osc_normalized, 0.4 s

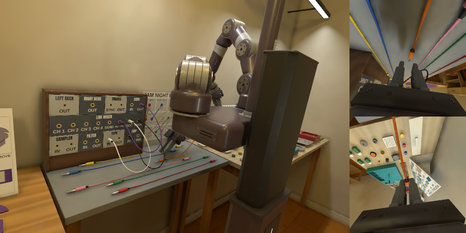R 368 -400 299, 1 -64 -77, 100 0 0, 12. L 372 12 55, 1 64 -77, -100 1 -1, 21. Base. Camera -372 647 456, 72 -66 -21, -65 -75 12

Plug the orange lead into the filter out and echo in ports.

[-0.003, 0.001, -0.001, 0.000, 0.000, 0.000, 0.99, -0.016, -0.010, -0.063, 0.001, 0.001, 0.007, 0.54, 0.000, 0.000, 0.000]
